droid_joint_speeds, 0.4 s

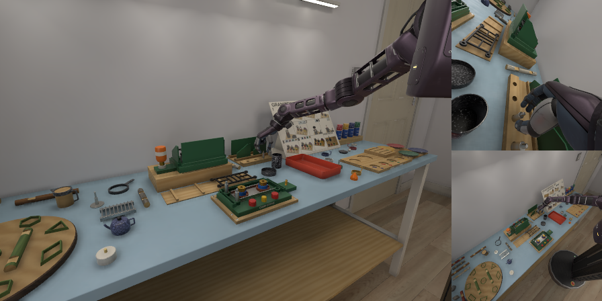R joints 45 43 -48 44 95 -46 -56, 569 -352 55, 0 0 -100, 85 53 0, 23, tips 12 22 104, 20 57 105, 5 57 105, -8 34 55, -18 33 50. Torso joints 752. Base. Camera 182 565 355, 52 -80 -29, -84 -55 -1

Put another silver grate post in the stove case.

[0.00, -0.07, 0.04, -0.15, 0.03, 0.01, -0.13, 0.72, 0.000, 0.000, 0.000, 0.000, 0.000, 0.000, 0.000, 0.000, 0.000, 0.000, 0.000, 0.000, 0.000, 0.000, 0.000, 0.000, 0.000, 0.000, 0.000]
